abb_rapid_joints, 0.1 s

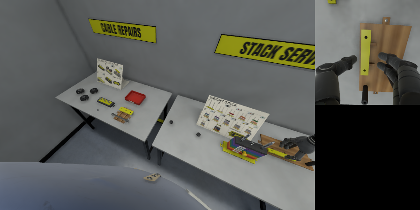R joints 58 60 -67 64 -79 -12 90, 763 -713 71, -1 0 -100, 100 -1 -1, 58, tips 0 -41 177, 15 40 178, -15 39 178. Torso joints 889. Base. Camera 128 24 882, 59 29 -75, 43 -90 -1
MoveAbsJ [58.5,59.9,-67.0,63.8,-78.8,-11.9,90.1], vmax, fine, tool0;
g_MoveTo 57.8;
Set_thumb [0.0,-40.9,176.6];
Set_index [15.2,39.5,178.0];
Set_middle [-15.2,39.2,178.3];
Set_torso [888.9];
Set_base [0.0,0.0,0.0];

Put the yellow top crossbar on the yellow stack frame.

MoveAbsJ [58.2,59.9,-67.0,63.8,-78.5,-11.9,90.1], vmax, fine, tool0;
g_MoveTo 54.4;
Set_thumb [0.0,-37.3,176.6];
Set_index [15.2,36.0,178.0];
Set_middle [-15.2,35.7,178.3];
Set_base [-0.1,0.0,0.0];
